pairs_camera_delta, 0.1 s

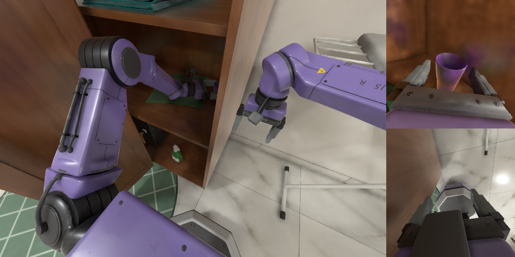R 191 11 447, 0 65 76, 88 35 -30, 94. L 118 -192 667, 96 -10 27, 25 74 -63, 94. Camera 1018, 0 -65 -76

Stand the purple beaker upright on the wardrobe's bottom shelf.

R: position x=+0 y=+0 z=+0 | L: position x=+29 y=+1 z=+14 rotation rx=+0.0 ry=-0.1 rz=-0.1
